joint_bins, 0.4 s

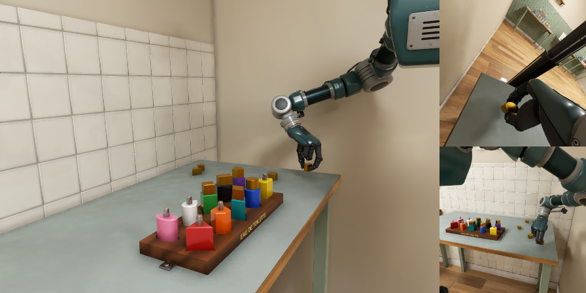R joints 33 60 -57 91 88 -100 -139, 347 -318 45, 1 0 -100, -97 26 -1, 17, tips 15 29 124, 24 61 126, 7 62 125, -10 41 57, -22 40 52. Torso joints 844. Base. Camera 84 750 316, 49 -85 -18, -87 -49 -3

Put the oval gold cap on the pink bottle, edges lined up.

147 131 137 161 158 117 190 7 128 128 128 128 128 128 128 128 128 127 129 127 128 129 127 128 128 128 128
